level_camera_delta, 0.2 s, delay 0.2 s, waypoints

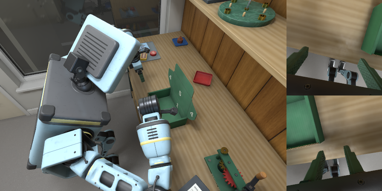R 51 687 364, 22 97 7, 28 0 -96, 40. L -46 675 729, 19 98 5, 29 0 -96, 104. Base. Camera 816, -3 77 64, 100 4 0

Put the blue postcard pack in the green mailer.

R500500500500499499500 L500500500 B503524500
